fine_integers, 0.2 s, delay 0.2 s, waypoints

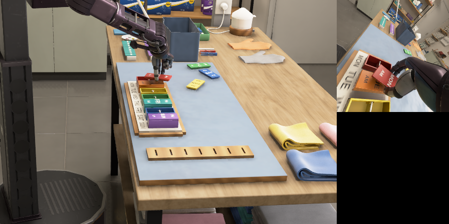R 327 -404 92, 1 0 -100, 61 79 0, 35, tips 12 16 104, 20 64 105, 6 64 105, -9 36 47, -19 35 43. Base. Camera -393 -2088 773, 38 83 -41, 92 -39 5
32734,-40373,9162,10145,29655,-36,3515,1205,1623,10437,2006,6384,10545,581,6411,10492,-892,3575,4711,-1850,3493,4274,0,0,0

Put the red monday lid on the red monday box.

31886,-35053,8669,4198,31099,-14,2024,1391,3007,10156,1954,5579,10423,512,5609,10293,-910,3598,4705,-1819,3494,4270,23,60,-2
